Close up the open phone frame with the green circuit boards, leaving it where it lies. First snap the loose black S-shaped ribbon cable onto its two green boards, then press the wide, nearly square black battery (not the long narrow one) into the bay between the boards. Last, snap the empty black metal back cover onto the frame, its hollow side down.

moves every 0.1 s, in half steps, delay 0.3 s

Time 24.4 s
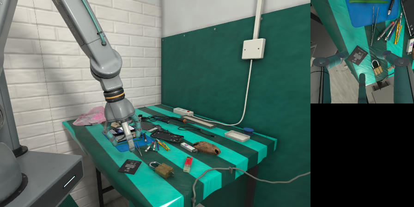C513 R472563375518598511597483485075t500455647i540523647m460523647e424436344

hold
hold
hold
hold
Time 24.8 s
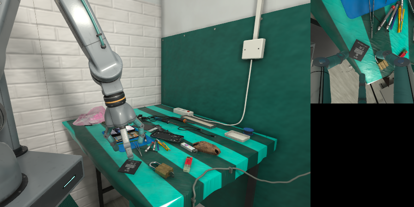C513 R473565369518598510595485471075t500455647i540523647m460523647e426436343

R503510499496500507500
R508522502492500514500
R513536505487500523500
R516546509485500526500
R514556508486500524500
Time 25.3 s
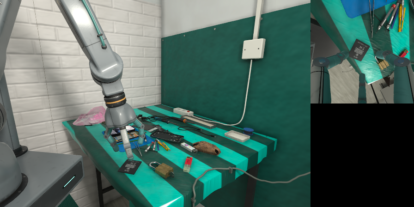C513 R473566368517598509595487471075t500455647i540523647m460523647e427436343

R510560506491500520500
R506552501
R503540499
R501524498499500502500
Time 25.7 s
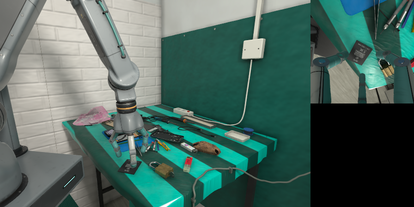C513 R475573370504600502596497472075t500455647i540523647m460523647e437441349

hold
hold
hold
hold
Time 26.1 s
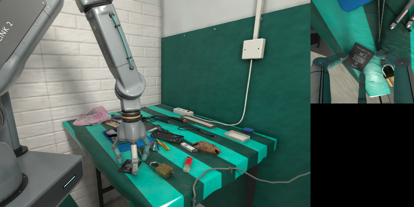C513 R476579370500600500596500472075t500455647i540523647m460523647e445446353

Rt500506500i495497500m505497500
Rt500512500i490494500m510494500
Rt500512500i490494500m510494500
Rt500502500i498499500m502499500
Rt500504499i494496499m506497499
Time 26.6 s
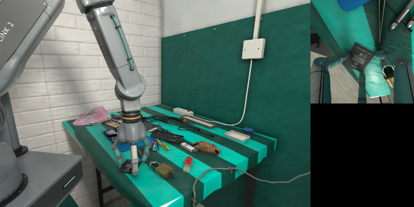C513 R476580370500600500596500472070t500457647i538522647m462522647e445447353

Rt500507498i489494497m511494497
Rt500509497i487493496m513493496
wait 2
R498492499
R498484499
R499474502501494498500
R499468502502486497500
